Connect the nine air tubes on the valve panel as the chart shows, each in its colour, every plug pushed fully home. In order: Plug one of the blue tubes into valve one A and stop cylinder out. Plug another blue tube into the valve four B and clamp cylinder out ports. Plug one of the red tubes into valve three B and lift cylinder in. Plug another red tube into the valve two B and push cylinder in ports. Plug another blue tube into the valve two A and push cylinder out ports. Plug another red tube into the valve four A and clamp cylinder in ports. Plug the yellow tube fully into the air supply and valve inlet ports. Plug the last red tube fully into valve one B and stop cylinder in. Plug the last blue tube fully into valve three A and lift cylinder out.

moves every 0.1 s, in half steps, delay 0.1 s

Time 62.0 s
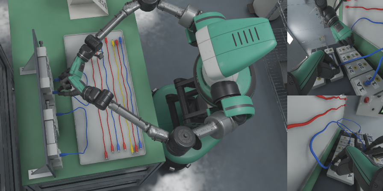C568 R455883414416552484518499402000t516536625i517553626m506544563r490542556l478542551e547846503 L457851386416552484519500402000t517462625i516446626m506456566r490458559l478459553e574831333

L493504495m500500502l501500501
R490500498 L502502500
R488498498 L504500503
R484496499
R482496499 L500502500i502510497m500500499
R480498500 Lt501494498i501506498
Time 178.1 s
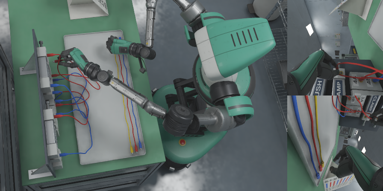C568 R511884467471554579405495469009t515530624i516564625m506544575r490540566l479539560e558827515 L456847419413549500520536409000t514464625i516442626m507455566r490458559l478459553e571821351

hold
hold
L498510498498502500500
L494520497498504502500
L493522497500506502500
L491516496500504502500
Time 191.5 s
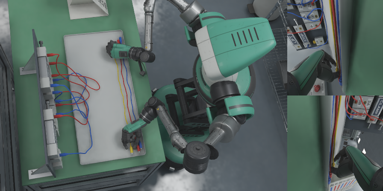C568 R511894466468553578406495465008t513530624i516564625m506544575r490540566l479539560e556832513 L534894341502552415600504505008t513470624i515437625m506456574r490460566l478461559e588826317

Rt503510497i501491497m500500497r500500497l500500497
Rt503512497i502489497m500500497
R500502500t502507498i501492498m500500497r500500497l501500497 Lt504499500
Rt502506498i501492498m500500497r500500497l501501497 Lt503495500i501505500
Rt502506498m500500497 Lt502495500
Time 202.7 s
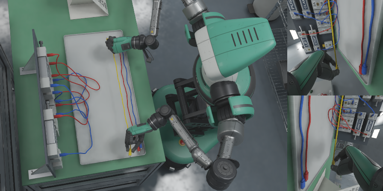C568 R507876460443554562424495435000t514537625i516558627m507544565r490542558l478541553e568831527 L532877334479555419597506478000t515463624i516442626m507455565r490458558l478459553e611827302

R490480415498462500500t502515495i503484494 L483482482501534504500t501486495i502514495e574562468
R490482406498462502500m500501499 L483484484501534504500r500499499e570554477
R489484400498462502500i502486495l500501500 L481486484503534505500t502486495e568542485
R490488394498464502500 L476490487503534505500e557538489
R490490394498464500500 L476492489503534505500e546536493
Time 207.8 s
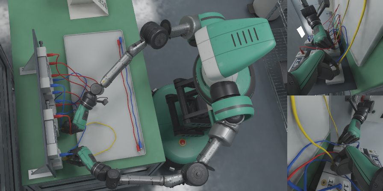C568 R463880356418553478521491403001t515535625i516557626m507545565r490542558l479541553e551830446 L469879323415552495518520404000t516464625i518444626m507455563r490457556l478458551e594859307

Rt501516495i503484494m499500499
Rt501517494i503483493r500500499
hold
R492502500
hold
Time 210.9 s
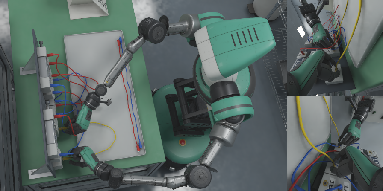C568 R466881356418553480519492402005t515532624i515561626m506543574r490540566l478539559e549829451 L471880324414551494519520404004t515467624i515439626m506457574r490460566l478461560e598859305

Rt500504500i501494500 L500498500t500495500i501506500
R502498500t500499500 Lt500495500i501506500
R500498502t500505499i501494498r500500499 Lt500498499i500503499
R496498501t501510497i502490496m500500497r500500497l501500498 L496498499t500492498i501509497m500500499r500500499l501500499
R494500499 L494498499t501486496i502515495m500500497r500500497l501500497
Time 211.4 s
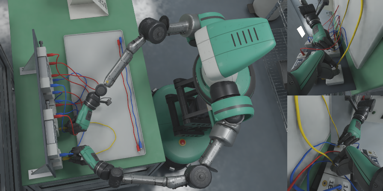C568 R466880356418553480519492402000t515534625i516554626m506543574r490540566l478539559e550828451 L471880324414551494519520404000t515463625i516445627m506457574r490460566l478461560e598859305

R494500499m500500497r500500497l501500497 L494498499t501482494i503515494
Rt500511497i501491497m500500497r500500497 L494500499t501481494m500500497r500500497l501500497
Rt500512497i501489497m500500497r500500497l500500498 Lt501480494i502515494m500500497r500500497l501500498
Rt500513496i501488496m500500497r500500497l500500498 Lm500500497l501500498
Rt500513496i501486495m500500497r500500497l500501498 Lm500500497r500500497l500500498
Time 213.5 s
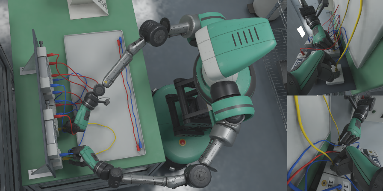C568 R464880356418554479519491402000t517536625i516553626m506544567r490542559l479540554e550829449 L471880324414551494519520404008t515470624i515436625m507457574r490459566l478461559e597860305

L496502499
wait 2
R493500503 L498502500
R506500501 L500500500
R508500500 L502498500
Rt500511497i502490496
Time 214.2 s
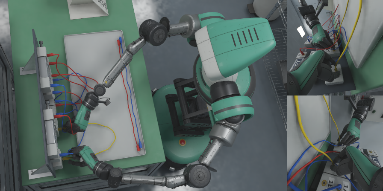C568 R465880356418553480519492402000t516536625i516553626m506544567r490542559l479540554e550829450 L470880324414551494519520404008t515470624i515436625m507457574r490459566l478461559e597860305

R506498499m500500499r500500499l500501499
Rt500509498i501492498
Rt501510497i501491497
Rt501512496i502490496m500500498r500501498l500500499
Rt501514496i502488496l500501498
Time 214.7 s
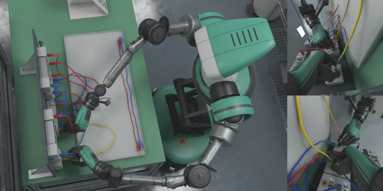C568 R465880356418553480518492402000t515536625i516553626m506544566r490542559l478541553e550828450 L470880324414551494519520404008t515470624i515436625m507457574r490459566l478461559e597859305

Rt501515495i502487495m500501498r500501498 L506496501
Rt502516495i502485494
hold
Rm500500499 L502498500
hold
Lt500499500
L502496498t500495500i500504500
L500494498
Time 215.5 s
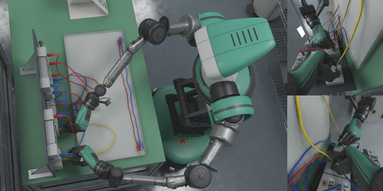C568 R465880356418553480518492402000t514536625i516553626m506545563r490543556l478542551e550828450 L471880324414551494519520404008t515469624i515436625m507457574r490459566l478461559e598859304

L500492498t500495500
Lt500495500i500504500
Lt500495500i500504500
Lt500495500i501504501
L500498500t500501499
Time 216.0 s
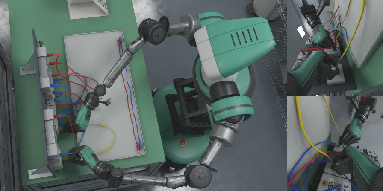C568 R465880356418553480518492402000t514536625i516553626m506545563r490543556l478542551e550828450 L471879324414551494519520404000t515463625i516442625m507457574r490459566l478461559e598859304

L498500500t500493498i501506498r500500499
R502500498 L496500499t501487496i502512495m500500497r500500497l501499498
Lt501483495i502515494
Lm500500497r500500497l501499497
Lm500500497r500500497
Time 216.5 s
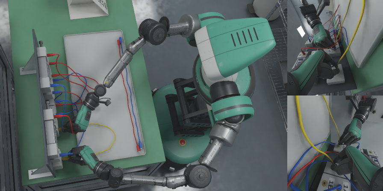C568 R465880356418553480518492402000t514536625i516553626m506545563r490543556l478542551e550829450 L471879324414551494519520404000t516461625i516444626m507457572r490459564l479460558e598859305

Lm500500497l500500498
L496500499m500500497r500500497l500500498
L493502497
L489504496m500500497r500500497l500499498
R500502498 L485504493
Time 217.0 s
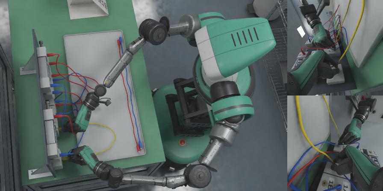C568 R465880356418553480518492402000t514537625i516553626m506545563r490543556l478542551e550829450 L471879324414551494518520404000t516460625i516444626m507456567r490459560l479460554e597859305

L483504493m500500497r500499497l500499498
L481502492t499486495i502513495m500499497l500499498
L485504495
L487502493t500487496i502512496r499499499
R498502498 Lt500490497i502510497m500500501r499499500
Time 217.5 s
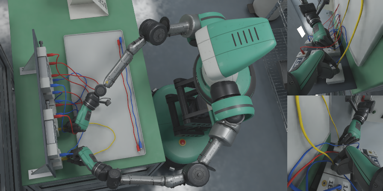C568 R465880356417553480518492402000t514537625i516553626m506545563r490543556l478542551e550829450 L469879323414551494518520404000t517460625i516444626m507455563r491459557l478458551e595860306

Lt499491497i501509497m500500502r500499501l500501502
Lm500501503r500500502
R500500498 L494502497
R504500499 L506500501
R504498501 L510500502m500500501r500500502l501500501
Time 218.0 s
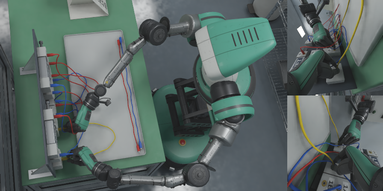C568 R465880356418553480518492402000t514537625i516553626m506545563r490543556l478542551e550829449 L470879323414551494518520404000t516461625i516443626m507456566r490458558l478459553e596860306

R504498501t502514495i502487495 Lt500489497i502510497r500500501
R504496501t502512496i502489496
Rt501508498i501493498m500500501 Lt501487496i502513496m500499499r500500499l500500499
Rt501510497i501491497 L504498503t501487495i502514495r500500498
Rt501508498i501493498m500500502r500499501l501499501 Lt501489496i502512496r500500499
Rt501502498i500500499m500499505r500498504l501498503 Lt501498498i501504498m500501503r500500502l500500502
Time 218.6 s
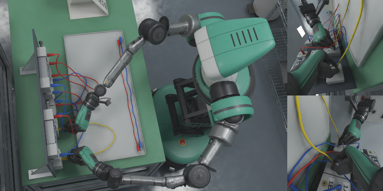C568 R465880356418553480518492402000t514536625i516553626m506545563r490543556l478542551e550828450 L470879323414551494519520404000t515460625i516443626m507455566r490458559l478459553e597860305

Rt501496499i499508499m500498508r500497505l501498506 Lt500507499i500496499m499500504r500501507l501503503
Rt501495499i499510499m500500506r500499507l500499504 Lt500509500i499494500m499499505l501501506
Rt501495500i499510500m500501504 Lt500509500i499493500m500499504
Rt500497500i499505500m500500502l500500502 Lt500505500m500500502r500500502
Rm500499503r500500502 Li500498500m500500501l500500501
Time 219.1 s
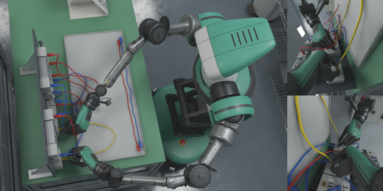C568 R466880355418553480519492402007t515531624i516562625m506544572r490540564l479540557e550828450 L471879323414551494519520404007t515468624i516438626m506455571r490459565l479461559e597860305

Rm500500501 Lm500501501
Rm500500501l500500501
Rl500500501 Lm500501501
R513492505500502500500 L514492503m500501501
R534482513500504500500 L534482505500496500500t500499500
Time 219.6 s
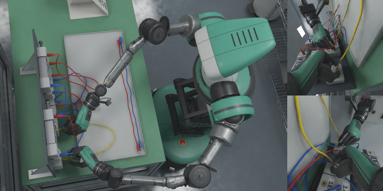C568 R466880356418553480518492402008t515530624i515563625m506544574r490540566l478540559e550828450 L471879324414551494519520404009t515470624i516437626m506456573r490459566l479461559e597860305

R558472526500510500500 L558474507498490500500
R579470536500518500500e509446559 L579470513498484498500e581460461
R584474541502524498500e506458562 L586474519498478498500e588452464
R577480544502526498500e501478557 L582480518498476498500
R569486542502526498500e499490549 L576486519498478498500
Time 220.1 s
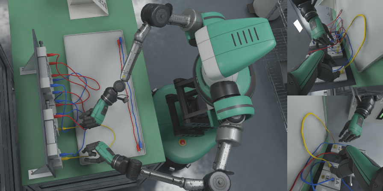C568 R483873364416553492505492400009t515530624i515564625m506544574r490540566l478540559e551818463 L488873326417552481532518407008t515469624i516437626m506456574r490459566l479461559e614852297

R561490544500526498500e497498544 L566490519499478496500
R554490549500526498500 L560488518501476496500
R549494552502526498500 L556492517501476496500
R549492564502530500500 L556490517498472498500
R549494583502534498500 L560494518496466497500
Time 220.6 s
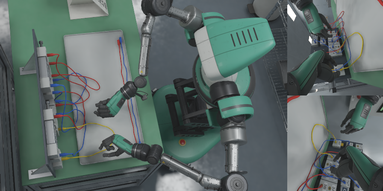C568 R498870378416554511482492402009t515530624i515564625m506544574r490540566l478540559e551815474 L505871330424554464551516416008t515469624i516437626m506457574r490459566l479461559e630848294

R544498598502538498500e520470534 L559494520496464497500
R537500605502538498500e521472537 L553496521499462496500
R530502608502538498500e519480540 L547498519499462496500
R524504609502538498500e516486544 L543500519497462495500e471486502
R519504612502538498500e517488546 L537502517497462495500
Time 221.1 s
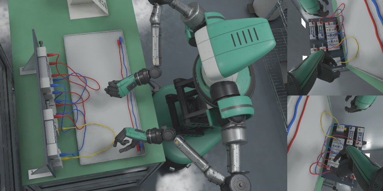C568 R509870405424554537452493412009t515530624i515564625m506544574r490540566l478540559e556809484 L520870335441555441576513436008t515469624i516437626m506457574r490459566l479461559e632849293

R517504613502536498500e519492549 L531504516497464495500
R515508613500536498500e514506554 L528508516497464495500
R511508612502536498500e504526562 L523506517497462495500
R511512612502538498500e505528560 L527510518497462495500
R511514612502538498500e514520554 L531514516497462493500e427476529
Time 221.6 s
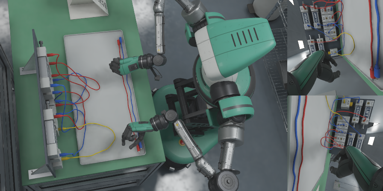C568 R513871435440554558428494431009t515530624i515564625m506544574r490540566l478540559e560810500 L529871338465555424593510464008t515469624i516437626m506457574r490459566l479461559e619845296

R511518610502538498500e517516548 L534520515497462493500e429478529
R510524608502540498500e514518543 L532522512497462493500e428486533
R508530595502540498500e504518529 L528532512497462493500e428496533
R505538580502538498500e495520513 L520542512497464493500e431478540
R503542556502532498500 L511544508497470493500e442460546
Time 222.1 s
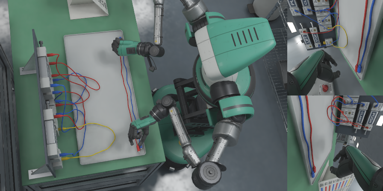C568 R517877462463554575409495459009t515530624i515564625m506544574r490540566l478540559e563815513 L539877341494554416600506496008t515469624i516437626m506457574r490459566l479461559e601841303

R500540531502524500500 L506536503497476495500e458460537
R500526512502514500500 L502524500498486498500e475476526
L500510500500494500500e490488510
R502500500500502500500
L502498500
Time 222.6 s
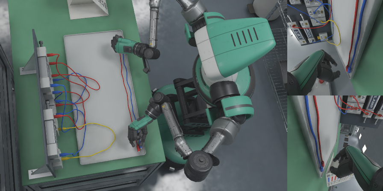C568 R517884468475554580404496473009t515530624i515564625m506544574r490540566l478540559e560818511 L540884342507553416599504511008t515469624i516437626m506457574r490459566l479461559e592834310

R500500500
hold
hold
hold
R501516482 L495516527e470492529
R501532464 L488532553e447484551
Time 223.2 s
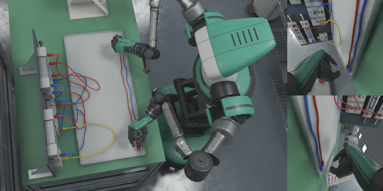C568 R517884468475554580404496473009t515530624i515564625m506544574r490540566l478540559e560818511 L540884342507553416599504511008t515469624i516437626m506457574r490459566l479461559e592834310

R501538465 L486536550e449490553
R503530476 L491528535500500498500e466496536
R504524489 L499524518e479502524
R501516494 L498516508e489496516
R496514499 L496512499e496492509
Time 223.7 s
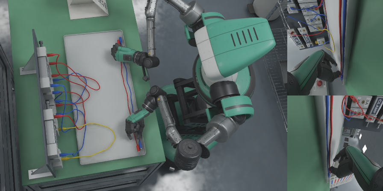C568 R518892461475554581404496473009t515530624i515564625m506544574r490540566l478540559e553821502 L538892352508553415599503511008t515469624i516437626m506457574r490459566l479461559e582832321

R493512503 L494510497e499490506
R486508508 L490508488e502496502
R481504513 L487504481e507498493
R484502519 L496502471t501501501
R493502527t503506499i501496499m500500499r500500499 L507500465
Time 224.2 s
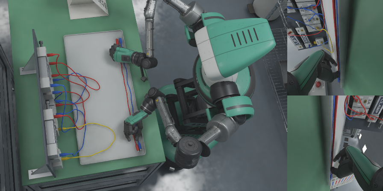C568 R515894462475554581404496473008t513530624i515563625m506544574r490540566l478540559e553823502 L536894350508553415599503511008t514469624i516437625m506457574r490459566l479461559e582831322

R498502530t503510498i501491498m500500497r500500497l501500498e514494523 L512500462
R499500528t503511497i502489497e514494523 L512496462i499500500
R499488518t502508498m500500497r500500497l501500497 L507484475
R500474508t500491502i499508502m500500502r500500502l500500502 L504474491t501500500
R502462500t500487503i498512503r500500502l500500502 L502462500
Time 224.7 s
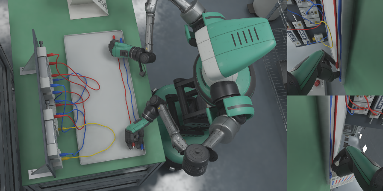C568 R514893468475554580404496473000t515540621i517554622m507544571r490540563l479540557e556822508 L538893341508553416599503511009t515470625i515437626m506457574r490459566l479461559e589829315

R503458496t500489503 L502458502t500499500
R503464496t500497501i499503501m500500501r500500501l500500501 L502464502
R503476496i500499500 L502476500
R500490498
R500496500t500501500 L500496500
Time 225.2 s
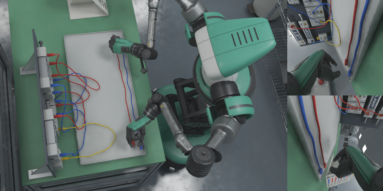C568 R515885468475554580404496473010t515529624i515564626m507544574r490540566l479539559e559819510 L538884341507553416599503511008t516469625i515437626m506457574r490459566l479461559e592826314

hold
hold
hold
R494500519500496500500 L499500516500508500500
R488500538500492500500 L496500530500516500500
R490500543500492500500e529530561 L496498532500518500500
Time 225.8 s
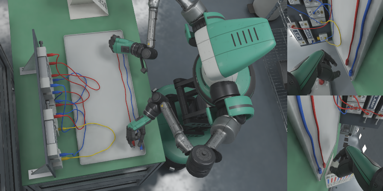C568 R514884469474554580404496472008t515530624i515564625m507544574r490540566l479539559e561819512 L538884342506553416600503509008t516469625i515437626m506457574r490459566l479461559e592826314

R493502533500492500500e523542551 L495498524500516500500
R497502518 L498500512
L500500502
R498498500
R500498500
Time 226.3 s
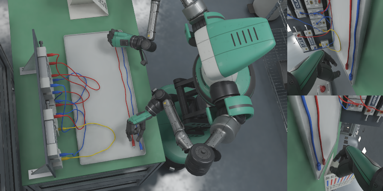C568 R512885476470554579406496467008t515530624i515563625m507544574r490540566l479539559e566825523 L537884348497553415600503498008t516469625i515437626m506457574r490459566l479461559e591826315

hold
hold
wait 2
L500500500
L498500500
R500500500
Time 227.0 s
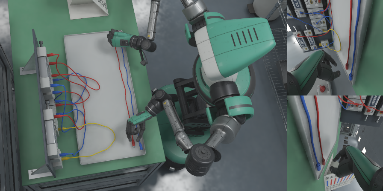C568 R512884476470554579406496467008t515530624i515563625m507544574r490540566l479539559e566825523 L537884347497553415600503498008t516469625i515437626m506457574r490459566l479461559e591826315

hold
hold
R500516500e492516500 L502516500e495502507
R498534500e484530499 L502532502e488506510
R498540500e483532495 L500538502500498502500
R498534500e487526495 L500534502
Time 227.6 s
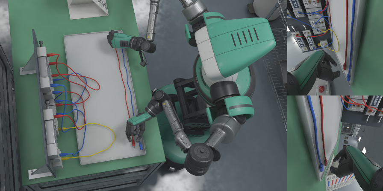C568 R512888476470554579406496467008t515530624i515563625m507544574r490540566l479539559e564828523 L537887347497553415600503498008t516469625i515437626m506457574r490459566l479461559e590826316

R500524500e492524500 L502524500500500500500
R502516500500500500500e494520499 L502518500
R500510500e496512499 L502512500
R498510500e495510495 L500510500
R498510502 L500506500
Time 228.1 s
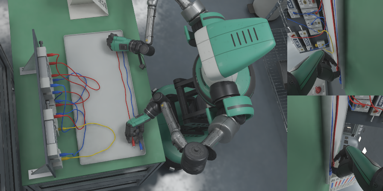C568 R511894476470554579406496467008t513530624i515563625m507544574r490540566l479539559e562833522 L537894348497553415600504499008t515469625i515437626m506457574r490459566l479461559e587829317

Rt503500500
R500510502500500498500 L498504500t501501500
Rt504500500
Lt503502500
Rt505501500i500501501
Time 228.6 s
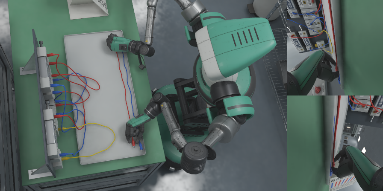C568 R511894476470553579406495468008t513530624i515563625m507544574r490540566l479539559e561834522 L537894348497553415600504499007t513469625i515437626m506457574r490459566l479461559e587829317

Lt503502500
R500508502t506501500 Lt504501500
R500506502i500502500
R500504502t506501500
Rt507501500 Lt505501500
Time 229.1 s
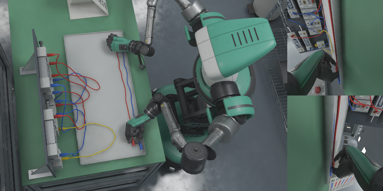C568 R511894476470553579406495467008t513530624i515563625m507544574r490540566l479539559e561834522 L537894348497553415600504499008t513470624i515437625m506457574r490459566l479461559e587829317

Li500499500
hold
Lt505502501i500501500
Rt503505500i500496500 Lt502497501i500505500
Rt502505500
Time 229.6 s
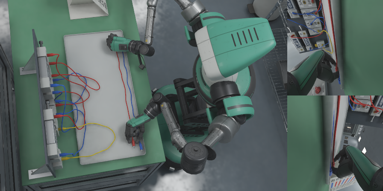C568 R511894476470553579406496468008t513530624i515563625m507544574r490540566l479539559e561834522 L536894348497553415600504499008t514470624i515437625m506457574r490459566l479461559e587829317

Ri501495500 Lt502495500i501506500
Rt502505500i501494500 Lt502494500i501506500
Rt502504500i501493500 Lt502494500i501507500
Rt501505500i501492499 Lt501494500i501508499
Rt501501500 L500504498t501495498i501507497
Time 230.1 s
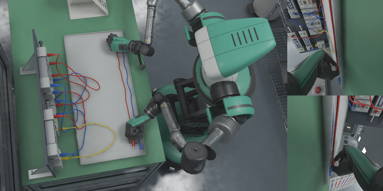C568 R511894475470553579406495467002t514535625i515560627m507544574r490540566l479539559e561834522 L536894348497553415600504499001t514466625i516442627m506457574r490459566l479461559e587829317

Rt502505498i502491497 Lt502491496i502512495m500500498r500500498l500500498
Rt502510496i502486495m500500497r500500497l500500498 Lt503486495i503516494m500500497r500500497
Rt503514495i503483494 Lt503487496i503516494m500500497l501500497
Rm500500497r500500497l501500497 Lt502488496m500500497r500500497
Rt502512496m500500497r500500497 Lm500500497r500500497l501499497
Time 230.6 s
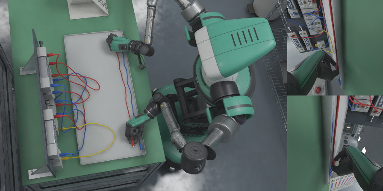C568 R511894475470553579406495467000t514537624i516559626m507544571r490540563l479540558e561834522 L536894348497553415600504499000t514464624i516442626m506456571r490459563l479461557e587829317

Rm500500497l501501498 Lm500500497
Rm500500497r500500497l500500498 Lm500500497r500500497l500500498
Lm500500497l500500498
R502504502m500500497r500500497l500500498 L502502500m500500497r500499497l500500498
R502498502 L502496500
R502490502m500500497r499501498l500501498 L502488500m500500497r499499498l500499498
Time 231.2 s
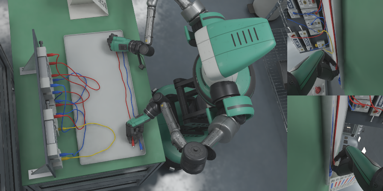C568 R511894476470553579406495467000t514537624i516558626m507544566r491540559l479540554e561834522 L536894348497553415600504499000t514464624i516443626m506456566r490459558l479460553e587829317

R502476500 L502472498
R500460500t501508498i502489496m500501497l500501498 L502456498t502491498i501510497m500499498r499499499
R502464500t501505499i501492498m500501499r500502499l500501499 L502460500t502495499i501507498m500499500l500499500
R502482500m500500501r500502500 L500480500t502494499m500500501r500499501l500500501
Rt501507498i501493498r500501501l500500501 Li501507498m500500502
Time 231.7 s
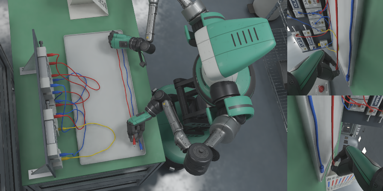C568 R511887476470554579406496467001t514535624i516557626m507545563r490542557l478541551e564832524 L537886348497553415600504499001t514466625i516443626m507455563r490458556l478459551e590826316

Rm500499502 Lt501493498m500500502r500500501l501500501
L500500500
hold
hold
R500500500
hold
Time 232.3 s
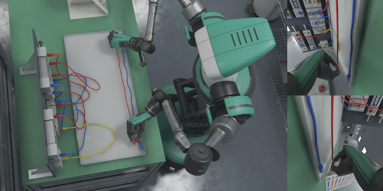C568 R511887476470553579406496467000t514535624i516557626m507544565r490542558l478541552e564832524 L537886348497553415600504499001t515466625i516443626m507455565r490458558l479459552e590826316

R499488494498492502500 L498490502502510502500
R497474485495480503500 L495476503503524505500
R492464470493470503500 L490468508505534507500e552488463
R485460460493468505500e522510525 L482470511506536509500r500500501l500501501e551494467
R483460454493468505500t501508498i501492497 L471478515506536509500t501492497i501508497e545502470
